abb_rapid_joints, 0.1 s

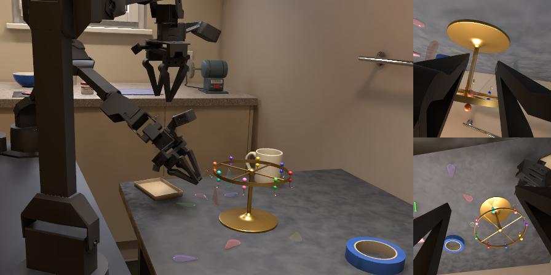R joints 50 -1 81 0 99 48, 289 -198 313, 3 2 -100, -3 100 2, 66. L joints 64 42 72 -48 27 62, 409 -94 90, 61 -47 -64, 62 78 1, 27. Camera 11 -1043 436, 39 89 -23, 92 -40 5
T_ROB_R: MoveAbsJ [50.1,-1.1,80.6,-0.5,98.6,48.3], vmax, fine, tool0;
T_ROB_R: g_MoveTo 66.0;
T_ROB_L: MoveAbsJ [64.2,42.2,71.8,-47.9,27.1,61.6], vmax, fine, tool0;
T_ROB_L: g_MoveTo 27.4;

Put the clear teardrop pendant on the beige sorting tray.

T_ROB_L: MoveAbsJ [64.3,41.6,72.7,-47.9,27.4,61.9], vmax, fine, tool0;
T_ROB_L: g_MoveTo 26.6;
